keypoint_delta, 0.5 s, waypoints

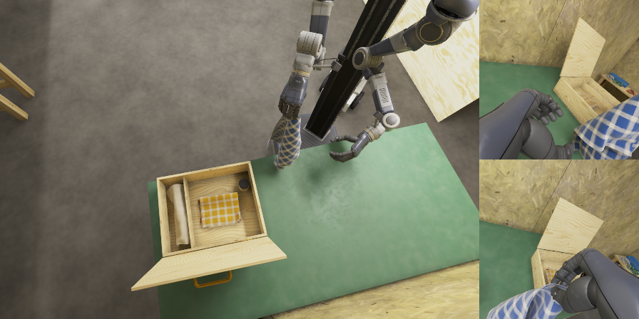R 193 794 508, 1 98 -19, -37 -17 -91, 0, tips 15 42 123, 21 57 126, 5 54 125, -12 50 121, -28 52 110. L 393 986 470, -89 42 17, 19 0 98, 46, tips 15 -16 124, 21 -77 125, 4 -77 125, -13 -78 122, -28 -80 109. Base. Camera 2060, 0 92 39, 100 0 0

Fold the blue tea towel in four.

R525501496503499499505499498t502516493i499487495m500496498r500501500l500501500 L500500499500501505499501496t500500500i500499500m500500500r500499500l500500500 B514507467
